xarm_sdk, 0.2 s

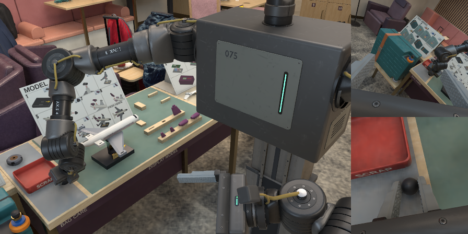R 412 -562 17, 0 -59 -81, -100 0 0, 28. L 440 55 346, 51 -84 -19, -78 -55 30, 110. Base. Camera 728 345 787, -60 -61 -52, -70 72 -3
right.set_servo_cartesian([412.4, -562.0, 17.1, -179.8, -36.1, -89.9])
right.set_gripper_position(218)
left.set_servo_cartesian([440.0, 54.7, 345.7, 122.3, -69.3, 1.0])
left.set_gripper_position(850)
base.move(0.0, 0.0, 0.0)

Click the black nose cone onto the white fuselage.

right.set_servo_cartesian([412.2, -561.9, 17.2, -179.8, -36.1, -89.9])
right.set_gripper_position(0)
